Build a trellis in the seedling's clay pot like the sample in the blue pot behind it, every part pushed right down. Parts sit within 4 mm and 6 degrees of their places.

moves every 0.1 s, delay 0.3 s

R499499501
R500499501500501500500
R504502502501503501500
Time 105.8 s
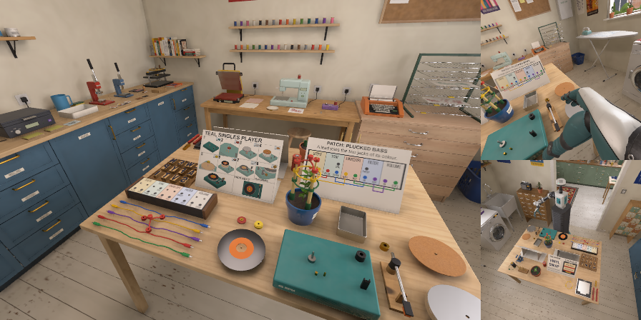C532 R608611292462563568588502547096t515488623i521606624m504606625r487607622l472604602e598610174 E537530

R510506504503507501500
R518513505506512502500
R524517505508516502500
R528521504510518502500
R528523502511518502500
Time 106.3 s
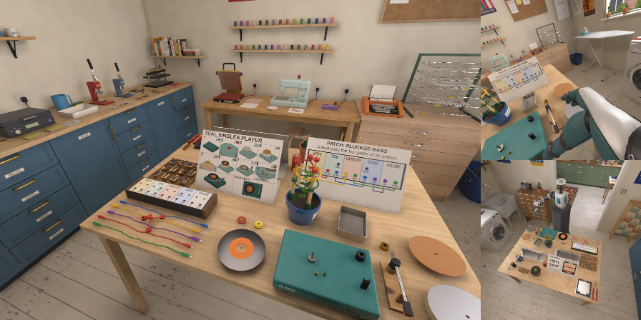C532 R611613293466560572591502541096t515488623i521606624m504606625r487607622l472604602e596612173 E537530

R526524500511517502500
R521522497510515501500
R517521496509512500500
R512517496508509500500
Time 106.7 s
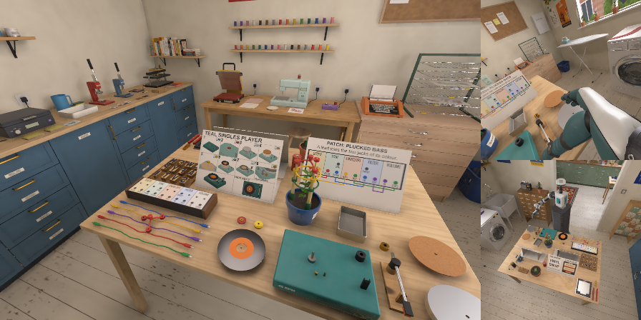C532 R623621294483548586598501519096t515488623i521606624m504606625r487607622l472604602e590618172 E537530

R507512497506506500500
R503506498
hold
R499499500500501500500
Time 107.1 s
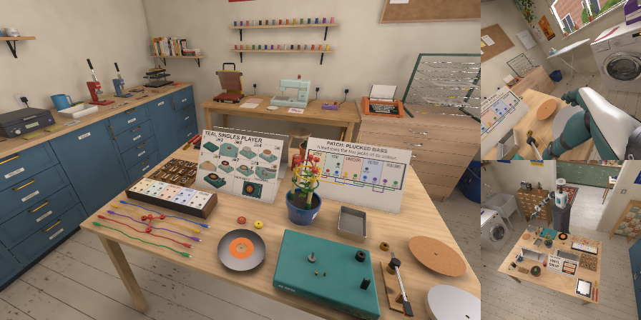C532 R630629293496537593600501504096t515488623i521606624m504606625r487607622l472604602e585622172 E537530

hold
hold
R499499501
hold
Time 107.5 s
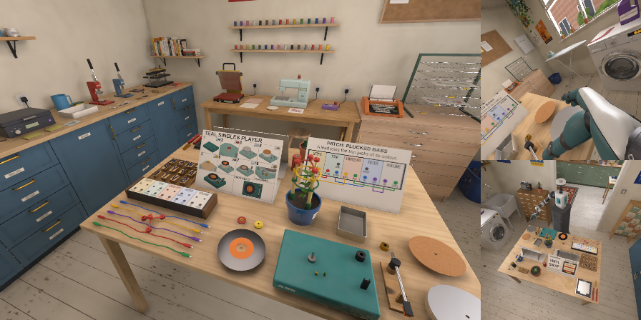C532 R631630293498536593600500502096t515488623i521606624m504606625r487607622l472604602e585623171 E537530

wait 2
R498498501500499501500
R497498501
R496498501501499502500
R494498501501499503500
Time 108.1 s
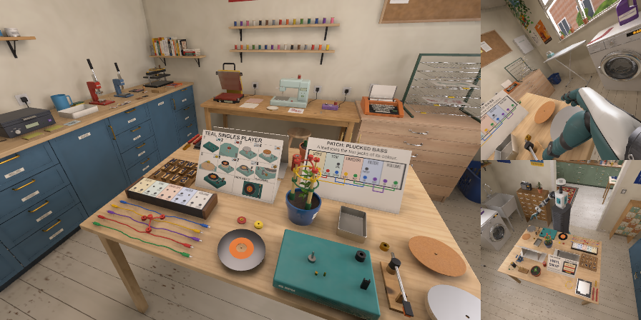C532 R631630293498536593600501502096t515488623i521606624m504606625r487607622l472604602e585623172 E537530

R493498502502499505500
R492497503502498505500
R491497503502498506500
R490496503503497507500
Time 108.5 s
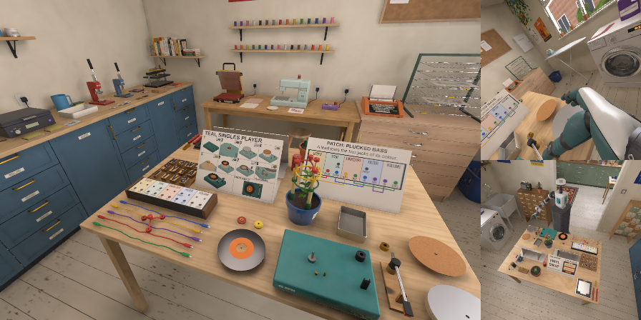C532 R629630293495534594600505503096t515488623i521606624m504606625r487607622l472604602e585623171 E537530

R488496503503497508500
R488496503503497508500
R487495503504497509500
R486493503504497510500
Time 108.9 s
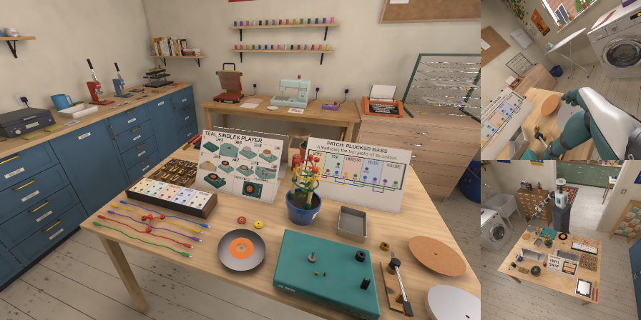C532 R625629294489530595599515507096t515488623i521606624m504606625r487607622l472604602e584623171 E537530

R485492503504496511500
R485491503505496512500
R485490503506496512500
R484489503506496513500
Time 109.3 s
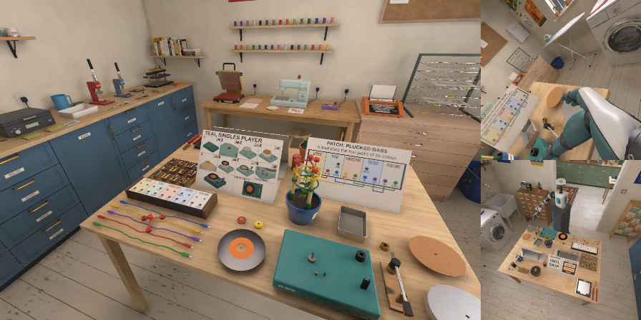C532 R619627295481522596595528512096t515488623i521606624m504606625r487607622l472604602e584623171 E537530

R484488502506495514500
R484486502506495514500
R485485501506495515500
R485483501507495516500
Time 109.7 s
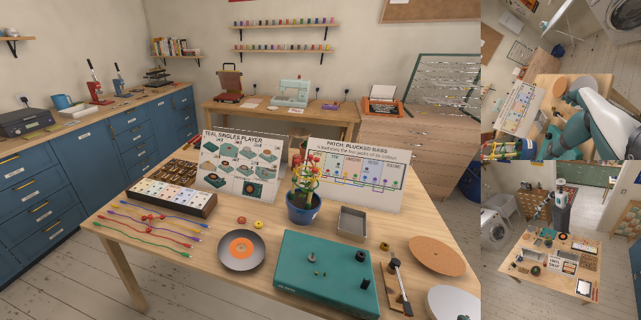C532 R613623296473510596588543521096t515488623i521606624m504606625r487607622l472604602e584623171 E537530

R485482500507495517500
R486480500508495517500
R487478499508495517500
R489477498508495518500
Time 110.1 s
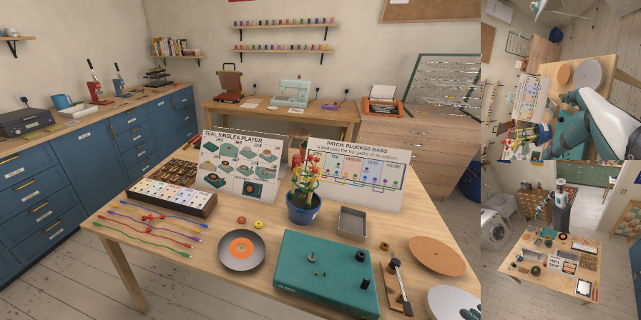C532 R607616296466495594575559531096t515488623i521606624m504606625r487607622l472604602e584623170 E537530

R491476497509495519500
R493476497509495520500
R495476496509495520500
R497474495509495520500
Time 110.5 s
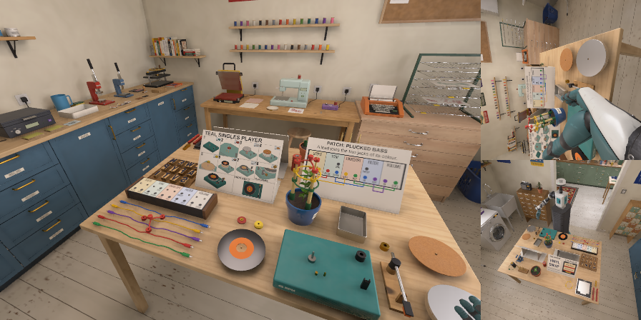C532 R603606295463475590556571543096t515488623i521606624m504606625r487607622l472604602e584622169 E537530

R499474494510495521500
R502473493510495522500
R505474492510496523500
R507475491510496523500
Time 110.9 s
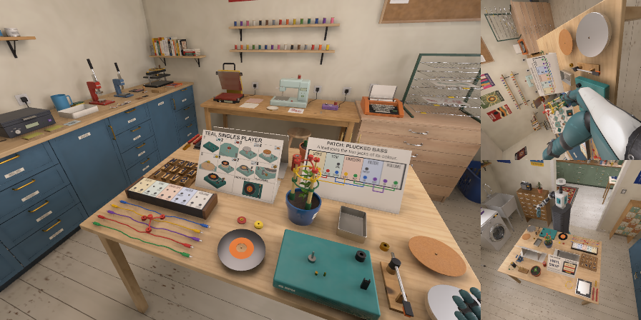C532 R602596292467454583531578555096t515488623i521606624m504606625r487607622l472604602e583622169 E537530

R509476491511496523500
R513477490511496523500
R515479490510497523500
R518482489510497524500
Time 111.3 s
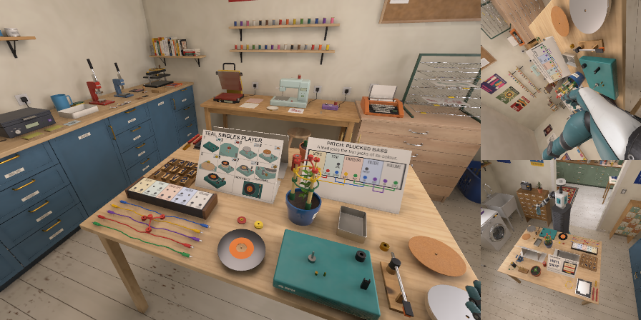C532 R606586288481435573502574567096t515488623i521606624m504606625r487607622l472604602e583622168 E537530

R519484489510497525500
R520486489510497525500
R521488489510497525500
R522491490510497525500
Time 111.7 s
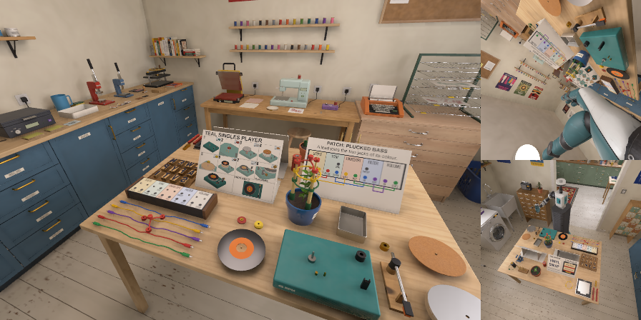C532 R614578283501422563476561576096t515488623i521606624m504606625r487607622l472604602e582622167 E537530

R523494490509497526500
R522497491509496526500
R521500492509496527500
R520502493510495527500
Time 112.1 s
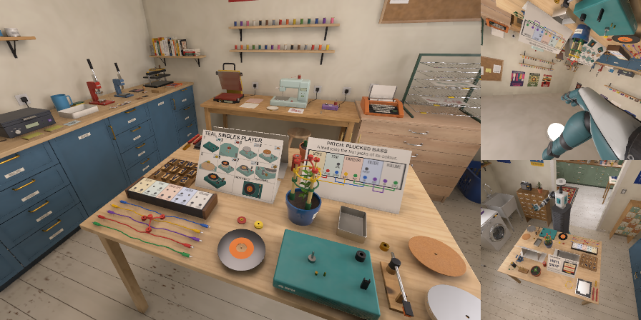C532 R624574278527420553455539580096t515488623i521606624m504606625r487607622l472604602e582622166 E537530

R519503494510495527500
R519504495511494527500
R518505496511493527500
R517507496512492527500
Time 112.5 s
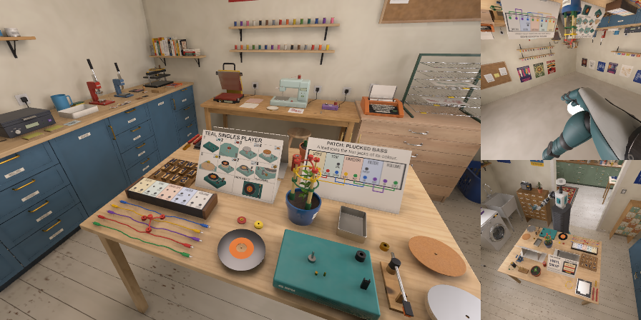C532 R634576274552428546440508580096t515488623i521606624m504606625r487607622l472604602e580622166 E537530

R516507497513492527500
R516509498514493527500
R515510498514493528500
R513511499514492527500
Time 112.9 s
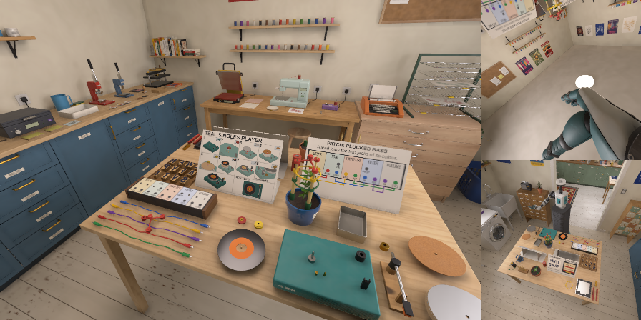C532 R642579272571444543435472571096t515488623i521606624m504606625r487607622l472604602e580623166 E537530

R512512500514492526500
R512514501515493527500
R510514502514493526500
R508515503514493525500
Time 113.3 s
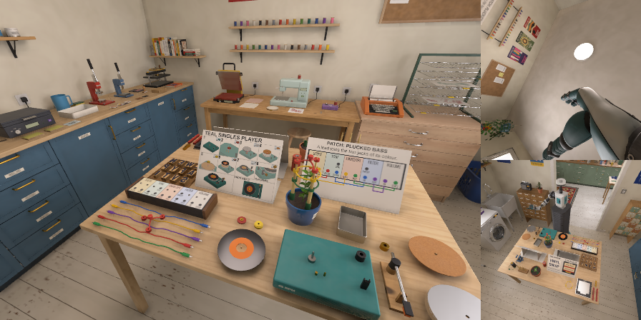C532 R649585271584466542446436555096t515488623i521606624m504606625r487607622l472604602e579625168 E537530

R506516504514493525500
R504516505514493525500
R502516506513493524500
R501517507513494524500
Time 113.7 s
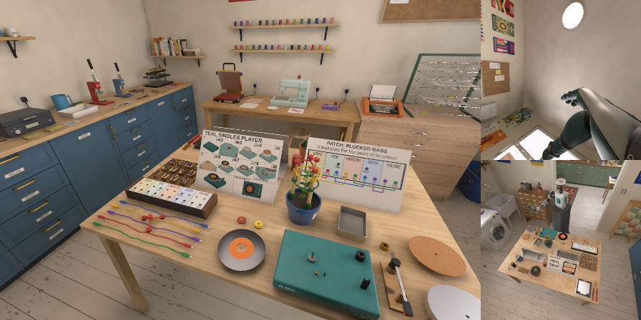C532 R653592272588488546469412535096t515488623i521606624m504606625r487607622l472604602e578626170 E537530

R499517508512494523500
R498516508512494522500
R496515509511494522500
R495514509511494521500
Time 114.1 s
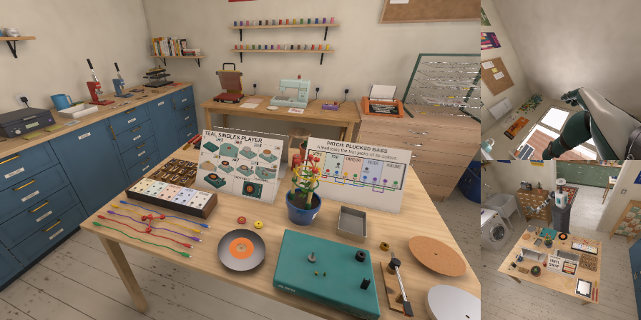C532 R654600275584507553498401516096t515488623i521606624m504606625r487607622l472604602e578627172 E537530

R493513510510494520500
R492514510510494520500
R491512510509494519500
R490511510509495518500
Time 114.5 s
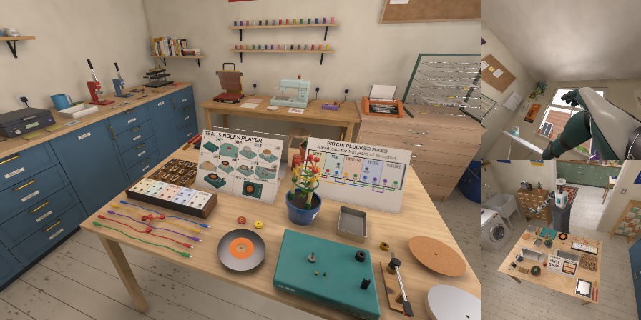C532 R652607278575522563527404501096t515488623i521606624m504606625r487607622l472604602e577628173 E537530

R490510510508495517500
R489509510507495517500
R489508510507495516500
R489507509507496515500
